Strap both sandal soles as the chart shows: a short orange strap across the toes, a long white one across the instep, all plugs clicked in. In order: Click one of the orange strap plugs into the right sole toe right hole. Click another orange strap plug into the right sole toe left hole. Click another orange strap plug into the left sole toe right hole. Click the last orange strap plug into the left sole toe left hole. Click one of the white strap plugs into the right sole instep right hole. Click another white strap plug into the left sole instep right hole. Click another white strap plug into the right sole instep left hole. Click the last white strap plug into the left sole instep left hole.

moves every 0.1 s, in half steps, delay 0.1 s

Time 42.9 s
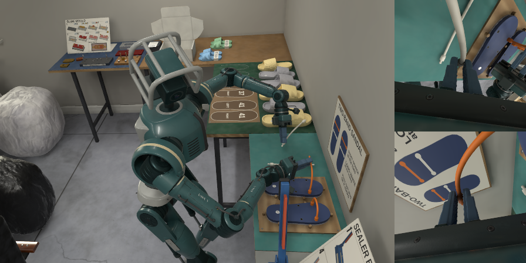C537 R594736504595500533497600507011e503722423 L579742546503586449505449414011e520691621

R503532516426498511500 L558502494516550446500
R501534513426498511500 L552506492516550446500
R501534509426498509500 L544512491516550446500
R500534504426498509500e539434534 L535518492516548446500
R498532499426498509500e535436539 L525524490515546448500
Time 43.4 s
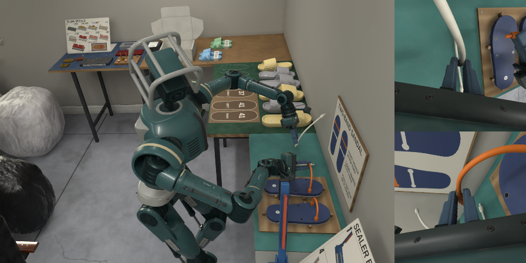C537 R595744506593525526492585448011e512710426 L591743544522587456450471418011e524693618

R498530495426498509500e530442545 L519526490513544454500
R497530490426498509500 L509522493511534466500
R498528489427498507500 L504516495507520477500
R497526486430498506500 L503506499502510488500
R497522484434498505500
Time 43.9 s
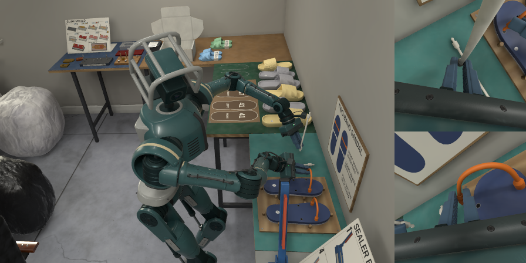C537 R595752504591541504489533406011e519696438 L595749542536582456422500437011e523695619

R499514487449500505500
R496510492468500505500
R497504497484500503500e500504511
R501502498
hold
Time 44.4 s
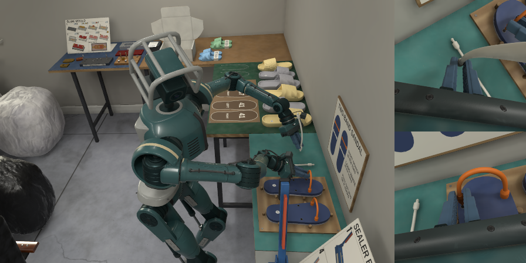C537 R594755501590543490489500401012e520693446 L595749542536582455422500437011e523695619

R500500500
hold
hold
hold
hold
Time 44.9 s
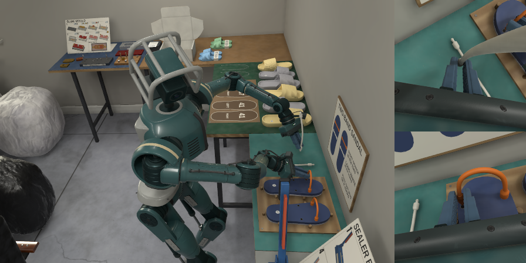C537 R594755501590542490489500401012e520693446 L595749542536582455422500437011e523695619

hold
hold
R499502502
R499504504
R497508503
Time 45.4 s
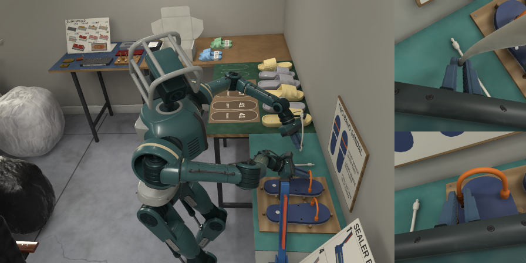C537 R594755501590542490489500401012e520693446 L595749542536582455422500437011e523695619

R497512503
R497516501
R500518500e495522496
R499522502e493530495
R499526502e493530497
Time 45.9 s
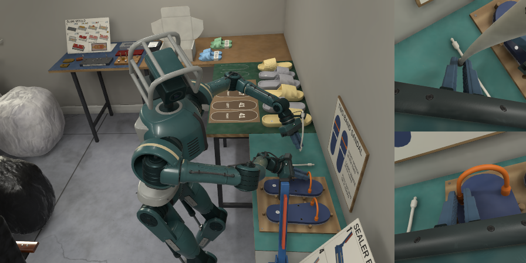C537 R594758501590542490489500401012e520696447 L594749542536582455422500437011e523695619

R499526502
R501528503
R501524503
hold
hold
R501512503
